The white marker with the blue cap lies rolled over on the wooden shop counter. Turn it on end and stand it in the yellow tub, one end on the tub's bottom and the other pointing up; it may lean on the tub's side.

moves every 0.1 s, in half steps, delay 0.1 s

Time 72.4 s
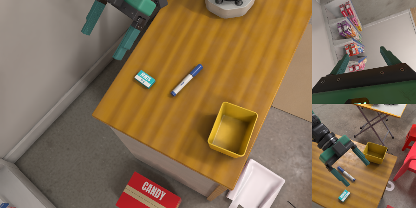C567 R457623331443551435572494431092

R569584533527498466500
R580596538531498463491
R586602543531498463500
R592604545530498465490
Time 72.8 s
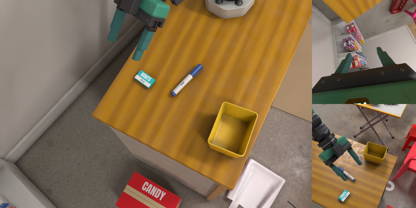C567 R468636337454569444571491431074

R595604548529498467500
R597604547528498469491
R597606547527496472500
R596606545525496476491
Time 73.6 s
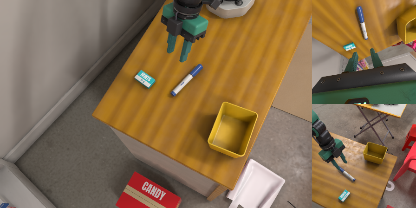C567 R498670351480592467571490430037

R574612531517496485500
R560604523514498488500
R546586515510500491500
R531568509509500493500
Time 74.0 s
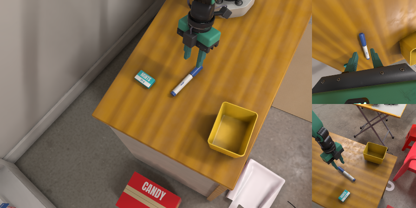C567 R508688356488596475571491430037

R520544504
hold
hold
hold
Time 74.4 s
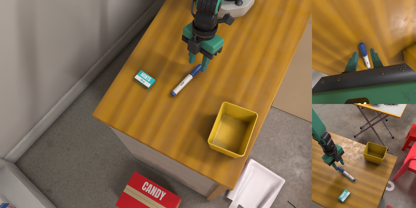C567 R512695357490597478571491430037

hold
R500502500500500500492
R500506500
R499510502500498500500
R498514504
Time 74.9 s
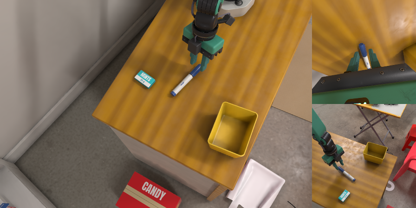C567 R512695357490597478571491430029

R498514504
R499516502500498500500
R500516500
R499516497
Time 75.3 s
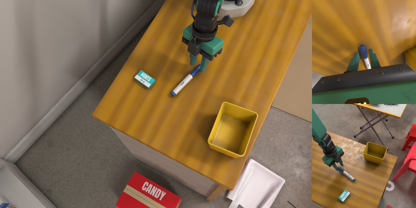C567 R512697357490597478572492431029

R499514497
R497514497
R497514497
R499514497
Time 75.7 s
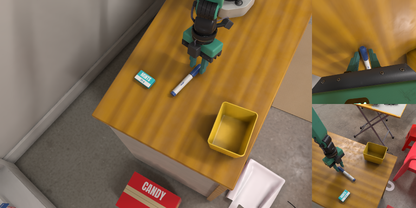C567 R511700357490597478572492431029

hold
hold
hold
R500502500500500500478
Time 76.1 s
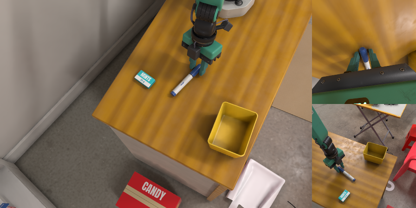C567 R511702357490597478572492431029

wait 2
R500500500
hold
R499496497499496502500
R500490496499490502500
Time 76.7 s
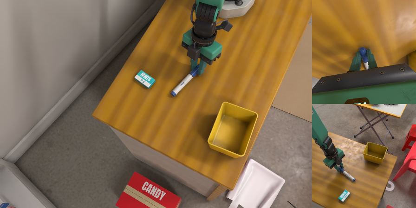C567 R511702357490597478572492431019

R499480491498482506500
R499472487497474507500
R500468485495468511500
R499466482495466511500
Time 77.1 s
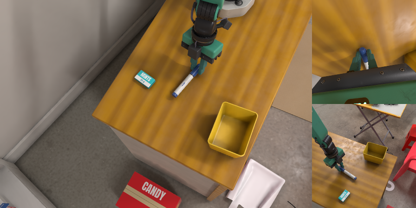C567 R511699355490597476579493439019

R500468485497468512500
R499474487498474510500
R499482491498482506500
R500490494498490504500
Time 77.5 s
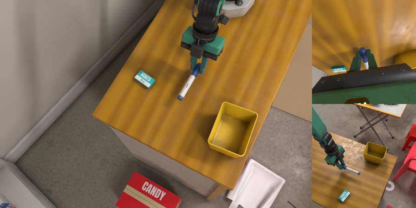C567 R511694353488596473588497452019

hold
hold
hold
R499490493498484506500
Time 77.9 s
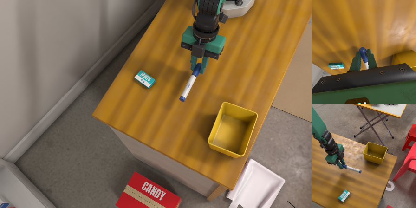C567 R511693352488595472590498456019

R499482487496466514500
R500468474493446523500
R501460466491432531500
R503454458490424535500
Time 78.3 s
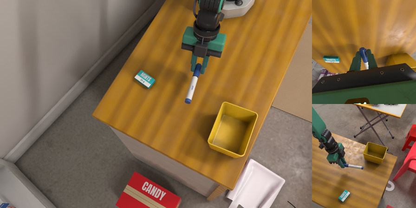C567 R511690350487593467596505474019

R505452452490420539500
R505452446491420542500
R505450441490420544500
R507450438491422546500
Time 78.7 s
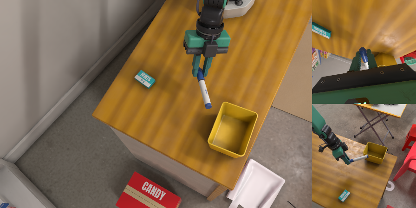C567 R512681341484587454594528521019

R507450436491424548500
R508452434492424551500
R507452431491426553500
R508452430492428555500
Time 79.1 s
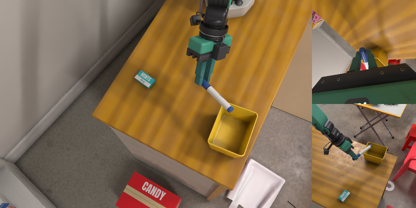C567 R513674331482580443566552554019

R509452428491430557500
R509454426492430560500
R509454426492432562500
R509456426491434563500
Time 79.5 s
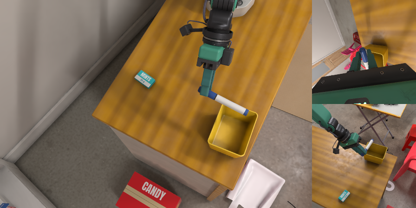C567 R514667320482573434527568568019

R510458428492436566500
R510460430491440568500
R509464432493442569500
R508464434492444570500
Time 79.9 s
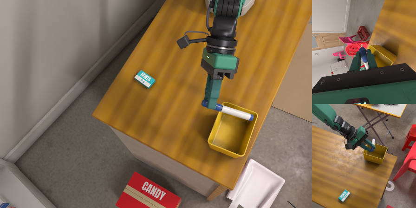C567 R515660309482563425477572566019

R508468438491446574500
R507472442490448576500
R507476447489452578500
R505478452491454579500
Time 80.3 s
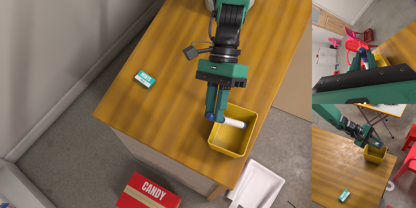C567 R516655299483552417433556549019

R506484459491458579500
R504488469491466568500
R502492479493476553500
R503496488497486533500
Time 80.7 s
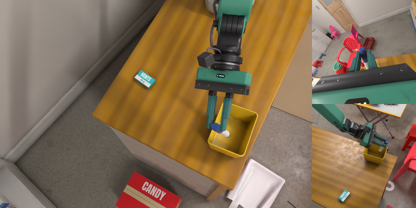C567 R517653293483541410407524529019

hold
R501500498
hold
R500500500500500500500
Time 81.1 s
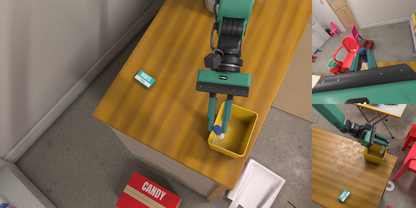C567 R517652292483538409404515524019

hold
R500512500
R497532501497500501500
R497560503495500502500
R494586504491502501500
R495594507491502501500
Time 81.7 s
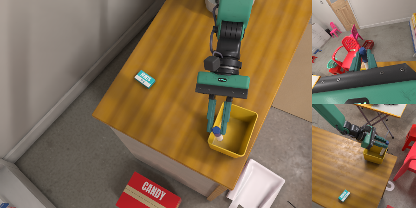C567 R517656292483537409404514524019

R495586507491502501500
R496564505
R497542503
R499524502
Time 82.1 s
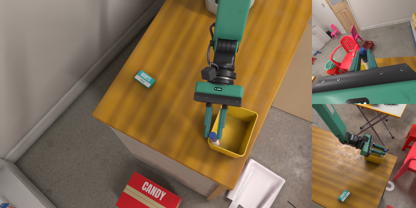C567 R516670292482533407404515524019

R500512500
R500506500
hold
hold
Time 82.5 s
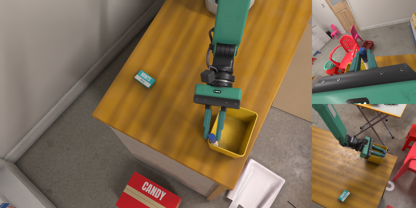C567 R516673293482533407404515524019

R500500500500500500527
hold
hold
hold
R499498502
